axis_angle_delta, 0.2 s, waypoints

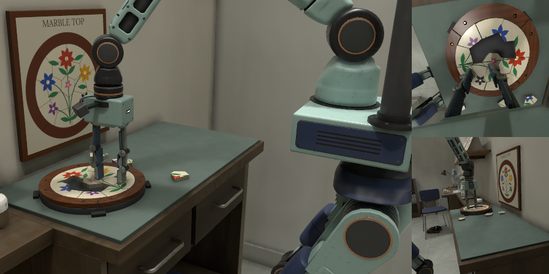R 501 221 58, 1 0 -100, 99 12 1, 46. Base. Camera -116 1009 468, 41 -86 -31, -90 -44 4

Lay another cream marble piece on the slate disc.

position: 0.0 0.0 0.0; rotation: -0.09 0.12 -0.99 0.2; gripper: 5.2
